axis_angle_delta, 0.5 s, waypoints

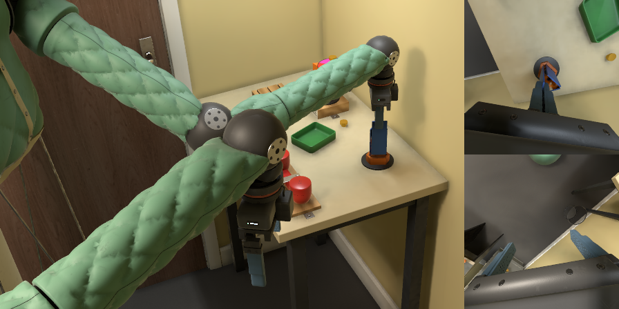R 743 -219 386, 0 0 -100, 0 100 0, 110. L 876 540 139, 0 0 -100, -13 99 0, 2. Base. Camera 937 -899 1072, -26 78 -57, 96 24 -11

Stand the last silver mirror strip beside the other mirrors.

right position: 0.0 0.0 0.0; rotation: -0.99 -0.10 0.00 0.1
left position: -0.1 0.4 -1.0; gripper: 0.0
base: 0.0 0.0 0.0
